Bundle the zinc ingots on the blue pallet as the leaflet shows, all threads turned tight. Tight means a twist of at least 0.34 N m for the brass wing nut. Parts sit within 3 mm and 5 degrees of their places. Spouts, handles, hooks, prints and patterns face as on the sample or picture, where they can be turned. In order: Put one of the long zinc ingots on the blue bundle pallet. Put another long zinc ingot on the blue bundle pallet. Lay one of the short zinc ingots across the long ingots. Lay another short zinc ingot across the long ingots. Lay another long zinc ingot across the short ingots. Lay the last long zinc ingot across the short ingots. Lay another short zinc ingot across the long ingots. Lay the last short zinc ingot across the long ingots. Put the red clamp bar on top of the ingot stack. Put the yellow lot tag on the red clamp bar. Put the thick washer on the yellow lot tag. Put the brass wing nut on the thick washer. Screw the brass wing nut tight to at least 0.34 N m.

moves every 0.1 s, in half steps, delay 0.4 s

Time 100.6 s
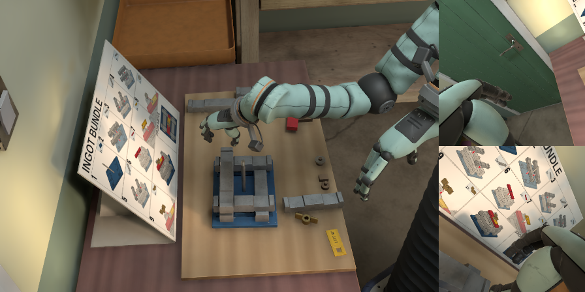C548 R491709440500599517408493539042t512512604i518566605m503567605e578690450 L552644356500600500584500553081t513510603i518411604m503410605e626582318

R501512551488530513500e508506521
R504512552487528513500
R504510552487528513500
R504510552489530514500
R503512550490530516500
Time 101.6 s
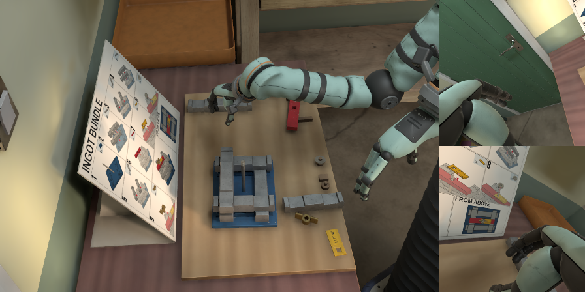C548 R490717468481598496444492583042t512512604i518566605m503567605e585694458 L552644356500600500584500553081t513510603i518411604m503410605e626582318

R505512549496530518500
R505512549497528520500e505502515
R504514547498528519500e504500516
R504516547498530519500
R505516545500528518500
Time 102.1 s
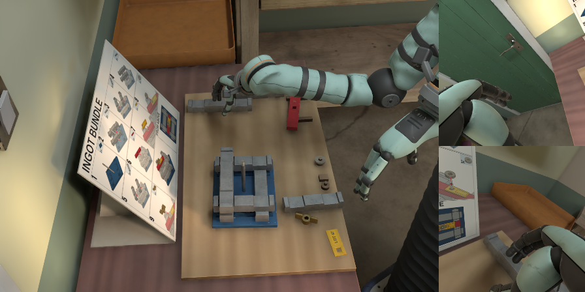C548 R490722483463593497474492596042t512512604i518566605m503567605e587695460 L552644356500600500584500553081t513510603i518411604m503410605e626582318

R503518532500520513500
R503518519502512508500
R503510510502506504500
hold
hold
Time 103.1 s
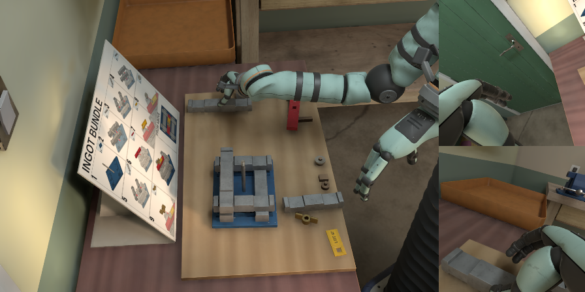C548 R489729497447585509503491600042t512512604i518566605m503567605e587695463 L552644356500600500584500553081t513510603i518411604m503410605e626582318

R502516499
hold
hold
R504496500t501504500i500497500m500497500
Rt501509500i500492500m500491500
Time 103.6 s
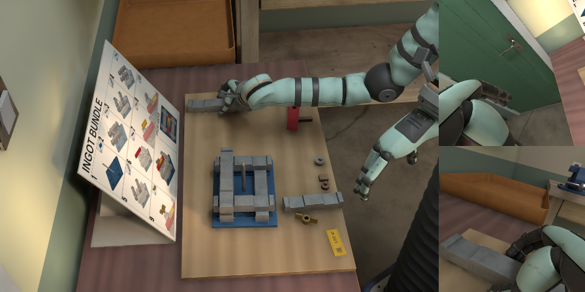C548 R489737497448585509503491600042t512512604i518566605m503567605e586694464 L552644356500600500584500553081t513510603i518411604m503410605e626582318

Rt501503500i500496500m500496500
Rt501509499i500495499m500497499
Rt500501500i500499500m500498500
Rt500503500i500496500m500495500
Rt500498500i500501500
Rt500502500i500499500m500499500
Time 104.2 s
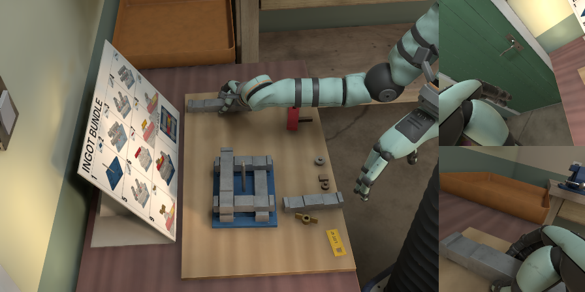C548 R490737497448585509503491600029t513519604i518560605m503561605e586694464 L552644356500600500584500553081t513510603i518411604m503410605e626582318

R502496499t501514496i499492498m500496498
Rt502527492i499484496m500493497
Rt503531488i499481494m500490496
hold
R503492501t503530488i500480493m501489496
R503480501
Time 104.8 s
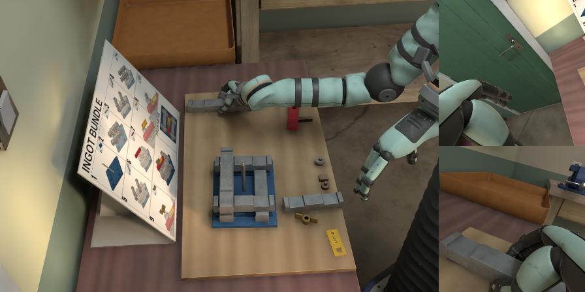C548 R489737497448585509503491600025t513521604i517558605m503558605e586694464 L552644356500600500584500553081t513510603i518411604m503410605e626582318

R504462498
R504436491500496500500t504529488i499482494m500489496
R509422482500490500500t505528490i498484495e513506498
R520422465501478502500t506526490i498485495m500490496e529510503
R526436449501468502500t506525491m500490497e541514515
R527452442498464501500t506524492i499486496m500491497e541512528
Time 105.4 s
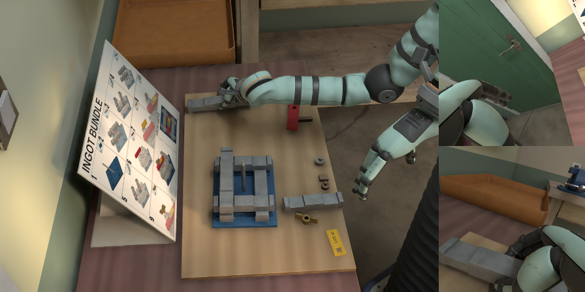C548 R489731497448585508501491600024t511521604i519557605m504558605e587695463 L552644356501600500584500553081t513510603i518411604m503410605e626582318

R524464441498462501500t505524492e537510528
R522468442500462500500
R524470441500462500500t504523492i500486496m500492497
R525470438498462501500
R524468441499462503500t504522493i500487496
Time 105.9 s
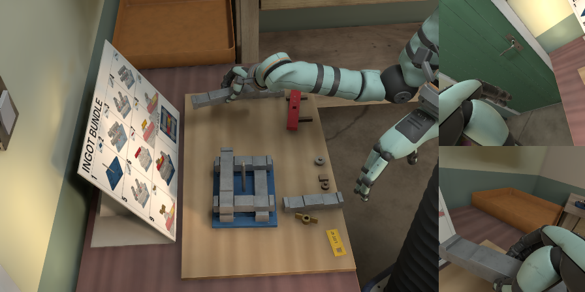C548 R495716482448585491470492595025t513521604i517558605m503558605e598698467 L552644356500600500584500554081t513510603i518411604m503410605e626582318

R524468441501462502500e518498527
R524468441500462500500t503521493e512496528
R524468441498462501500e508496525
R524470441498462501500e505496522
R523468439500462500500e498496523
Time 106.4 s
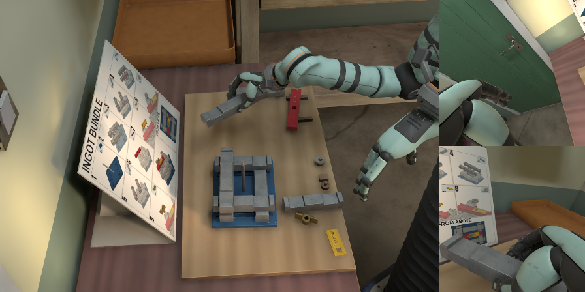C548 R501709465454585474438491578025t513521604i517558605m503558605e605699472 L552644356500600500584500553081t513510603i518411604m503410605e626582318

R524468441500462500500
R522468442497462499500
R521468440497462499500
R521468440498462501500
R523468439498462501500
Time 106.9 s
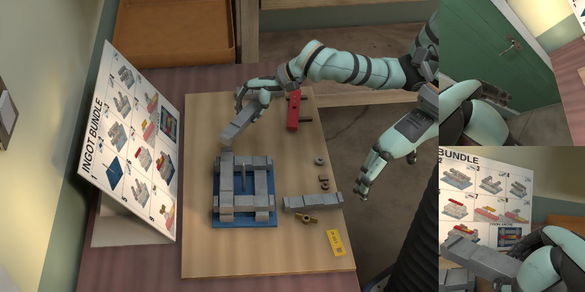C548 R508703448467585459415491551025t513521604i517558605m503558605e607698478 L552644356500600500584500553081t513510603i518411604m503410605e626582318

R521476440500462500500
R519490441500464500500
R514522448498468501500
R509550460497474499500
R501570479497486499500t503522493i500486496m501493498
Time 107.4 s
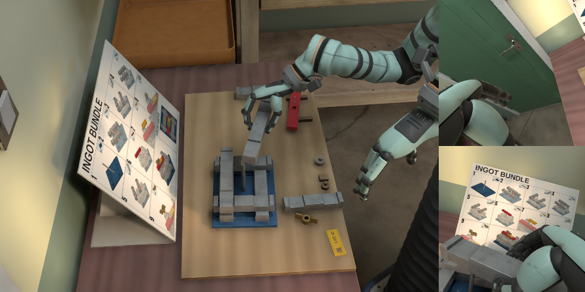C548 R513697431483585450402491518025t513521604i517558605m503558605e602696482 L552644356500600500584500553081t513510603i518411604m503410605e626582318

R495576494498496501500
R497564499
R498544501500500500500
R501520502
hold
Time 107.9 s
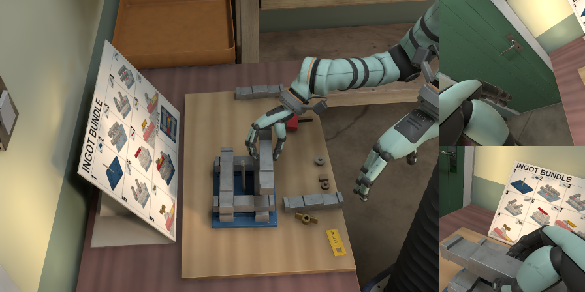C548 R514713423491585448400491503025t512521604i517558605m503558605e603696483 L552644356500600500584500553081t513510603i518411604m503410605e626582318

R503494501
hold
Rt504521493i500487496
R500496500497500499500
R496502502495502498500
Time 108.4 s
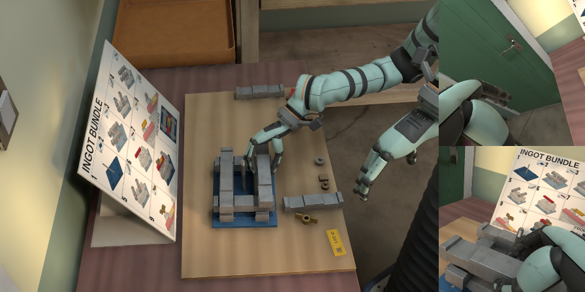C548 R514720423492585448400492502025t512521604i517558605m503558605e605697482 L552644356500600500584500553081t513510603i518411604m503410605e626582318

R495504503493502499500
R495504503495502498500
R498502501496502497500
R502500499
R504498500
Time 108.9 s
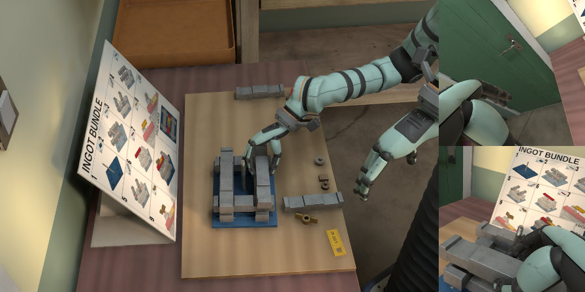C548 R512722424492583444400493504025t512521604i518558605m503558605e604697482 L552644356500600500584500553081t513510603i518411604m503410605e626582318

R504498500
R503500501
R503500501
hold
Rt504522493
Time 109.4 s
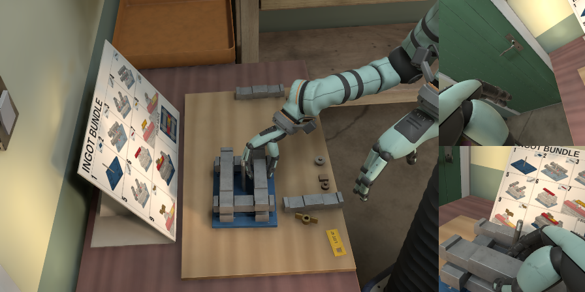C548 R512724424493582443400494504025t512521604i518558605m503558605e604697482 L552644356500600500584500553081t513510603i518411604m503410605e626582318

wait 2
R502496499t502512497i500493498m500496499
Rt500499500i500499500m500499500
R504496500i500501500m500501500
Rt500499500i500502500m500502500
Rt500499500i500502500m500503500
Rt500498500i500503500m500503500
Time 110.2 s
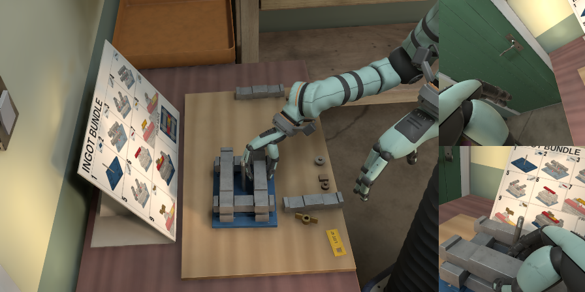C548 R512725424493582443400494504026t512520604i518558605m503558606e604697482 L552644356500600500584500553081t513510603i518411604m503410605e626582318

Rt500495500i500504500m500504500
Rt501497500i500503500m500502500
hold
hold
Ri499502500
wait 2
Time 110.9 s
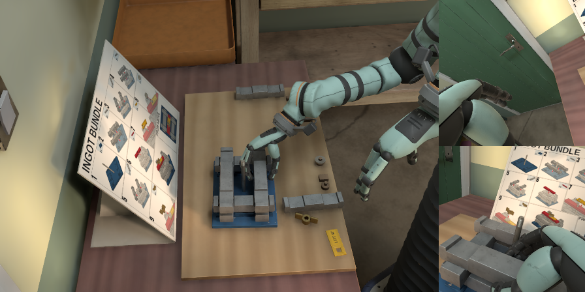C548 R512725424493582443400494504035t513515604i517562605m503564606e604697482 L552644356500600500584500553081t513510603i518411604m503410605e626582318

hold
R504488498t500501500i500502500
R504472498
R504456504501502502500i501502500
R506438512503508501500
R508444529506516499500i501500500
R509468549510526497500i500499500
R508490561512532496500t500496500i500502500m500503500
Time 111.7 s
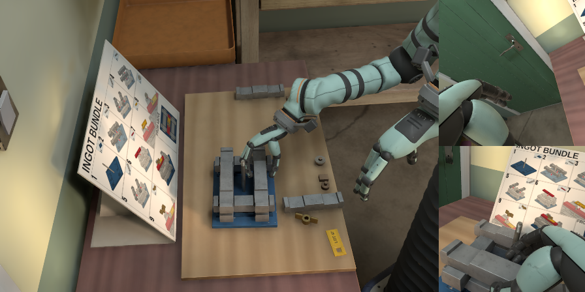C548 R512720424492582444400494505036t513515604i517564605m503564606e604696482 L552644356500600500584500553081t513510603i518411604m503410605e626582318

R507502563513534495500
R507506563513534495500
R507508562513534495500
R507510562514534493500
R507510563514534493500e508504485
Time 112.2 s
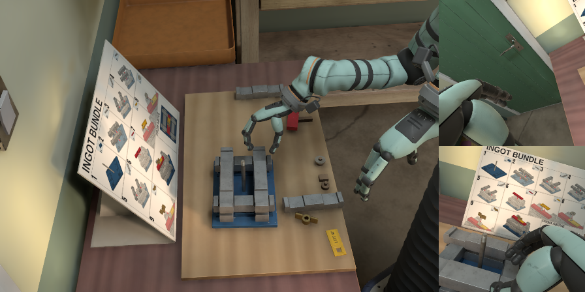C548 R513713438482587455404495529039t513513604i518566605m503565606e609698481 L552644356500600500584500554081t513510603i518411604m503410605e626582318

R507510563512534494500e504502487
R506508564512534492500e496500500
R505508563511534490500e488498506
R505508563511534490500e487500493
R505508563511534490500e487502482
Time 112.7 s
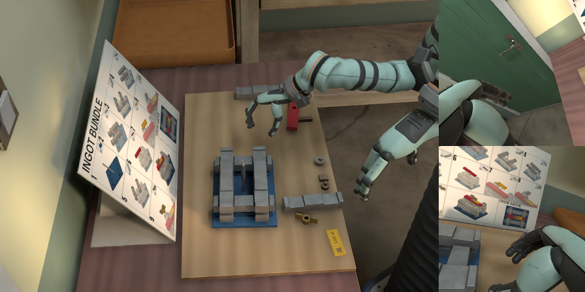C548 R514717456475593472418495557042t513512604i518566605m503566606e613699476 L552644356500600500584500553081t513510603i518411604m503410605e626582318

R505508563510534488500e483502479
R505508563508534489500e477502480
R505508563507534487500e474500484
R506508564507534487500
R504508565507534487500
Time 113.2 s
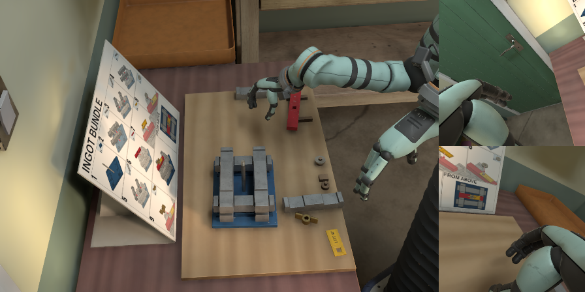C548 R515720475478597489440496580042t513512604i518566605m503566606e609699475 L552644356500600500584500553081t513510603i518411604m503410605e626582318

R503508563504534487500
R503508563504534487500
R505510563504534487500
R504512561503532487500
R502514553502526490500
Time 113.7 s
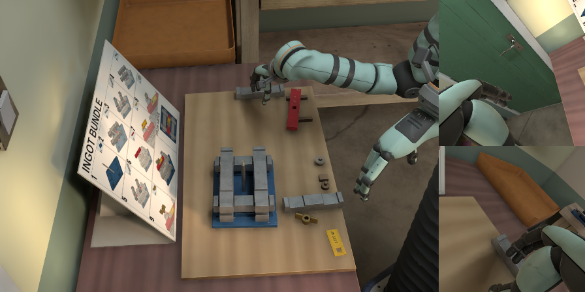C548 R516723493488599499469497595042t513512604i518566605m503566606e601699471 L552644356500600500584500553081t513510603i518411604m503410605e626582318

R502516535501518493500
R503512519503510496500
R504504507502504499500
hold
hold
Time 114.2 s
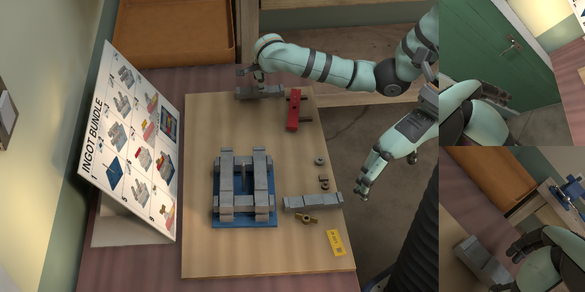C548 R516728509500600503496497600042t513512604i518566605m503566606e591696471 L552644356500600500584500553081t513510603i518411604m503410605e626582318

hold
R504508498
R504518498
R504520498
R504522500
R503522501
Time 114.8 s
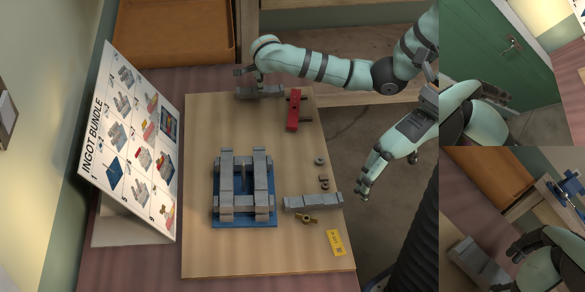C548 R516730509500600503497497600042t513512604i518566605m503566606e591695471 L552644356500600500584500553081t513510603i518411604m503410605e626582318

R502518499
R502508499
hold
hold
Rt500504500i500497500m500496499
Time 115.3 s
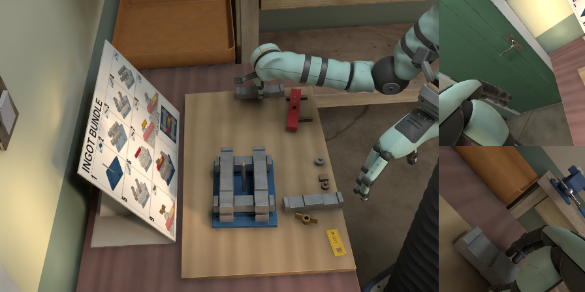C548 R517737509500600504497496600042t513512604i518566605m503566606e592696472 L552644356500600500584500553081t513510603i518411604m503410605e626582318

Rt500509500i500492500m500491499
Rt500504500i500496500m500496500
Rt500508499i500496500m500498500
Rt500501500m500499500
Rt500504500i500495500m500495500
Rt500498500
